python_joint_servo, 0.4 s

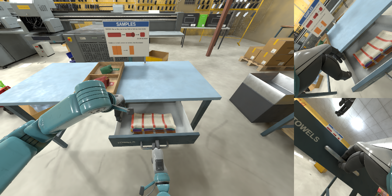R joints 10 20 -69 101 -89 -68 98, 413 -43 728, 81 2 -58, 58 2 81, 0, tips 14 42 122, 20 49 123, 5 50 121. L joints 68 29 -53 131 36 -114 68, 473 118 923, 0 0 -100, -100 -2 0, 45, tips 15 -16 124, 21 -77 125, 4 -77 125. Torso joints 218. Base. Head 0 42. Camera 189 0 1278, 74 0 -67, 0 -100 0
right.servo_j([0.182, 0.345, -1.205, 1.770, -1.550, -1.194, 1.718])
right.gripper.move(0.000)
right.move_thumb(0.014, 0.042, 0.122)
right.move_index(0.020, 0.049, 0.123)
right.move_middle(0.005, 0.050, 0.121)
left.servo_j([1.185, 0.514, -0.927, 2.279, 0.620, -1.995, 1.193])
left.gripper.move(0.045)
left.move_thumb(0.015, -0.016, 0.124)
left.move_index(0.021, -0.077, 0.125)
left.move_middle(0.004, -0.077, 0.125)
torso.move(0.218)
base.move(0.000, 0.000, 0.000)
head.move(-0.001, 0.735)

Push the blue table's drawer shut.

right.servo_j([0.182, 0.340, -1.194, 1.763, -1.553, -1.183, 1.721])
right.move_thumb(0.019, 0.072, 0.107)
right.move_index(0.019, 0.033, 0.115)
right.move_middle(0.005, 0.047, 0.120)
left.servo_j([1.183, 0.515, -0.927, 2.281, 0.620, -1.995, 1.194])
left.move_index(0.022, -0.077, 0.125)
base.move(0.001, 0.000, 0.000)
head.move(0.001, 0.733)
